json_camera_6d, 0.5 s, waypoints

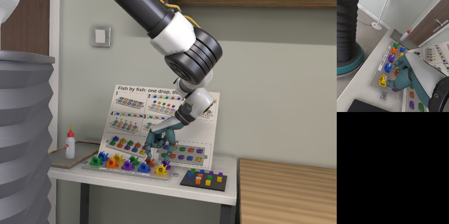R -33 140 986, -14 99 8, -96 -16 24, 25, tips 15 19 125, 15 75 126, 7 44 74, -10 40 66, -21 39 59. Base. Camera 336, 6 -99 -13
{"arm": {"position": [-0.033, 0.140, 0.986], "rotation": [-0.248, 0.041, -0.968, -0.958, -0.157, 0.239], "gripper": 0.025, "thumb": [0.015, 0.019, 0.125], "index": [0.015, 0.075, 0.126], "middle": [0.007, 0.044, 0.074], "ring": [-0.010, 0.040, 0.066], "little": [-0.021, 0.039, 0.059]}, "base": [0.000, 0.000, 0.000]}

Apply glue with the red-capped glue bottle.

{"arm": {"position": [-0.135, 0.112, 1.024], "rotation": [-0.606, -0.237, -0.760, -0.722, -0.236, 0.650], "gripper": 0.028, "thumb": [0.015, 0.017, 0.125], "index": [0.014, 0.077, 0.126], "middle": [0.007, 0.044, 0.074], "ring": [-0.010, 0.040, 0.065], "little": [-0.021, 0.039, 0.060]}, "base": [0.000, 0.000, 0.000]}
